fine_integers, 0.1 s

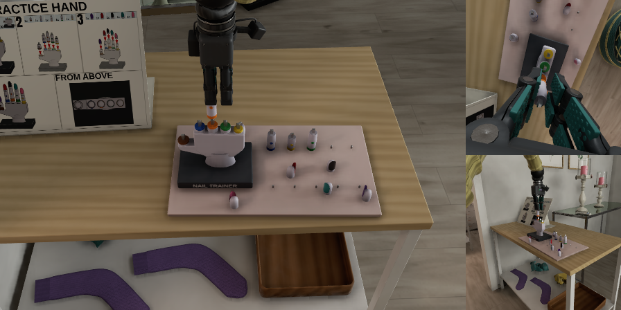R 834 -50 231, 0 0 -100, -90 43 0, 17. Camera 156 228 869, 61 -27 -74, -42 -91 -1
83383,-4983,23111,-16761,26568,-48,1663

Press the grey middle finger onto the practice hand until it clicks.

83402,-5002,22684,-16760,26566,-47,0
